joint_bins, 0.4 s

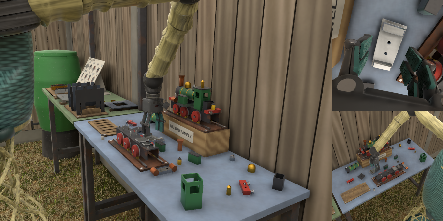R joints 103 12 40 94 -75 -44 -14, 727 -1 56, 0 -1 -100, -99 11 0, 66. Torso joints 793. Base. Camera -166 -903 484, 71 65 -26, 68 -73 2

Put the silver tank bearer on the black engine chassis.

121 124 124 123 125 135 129 150 128 128 128 128
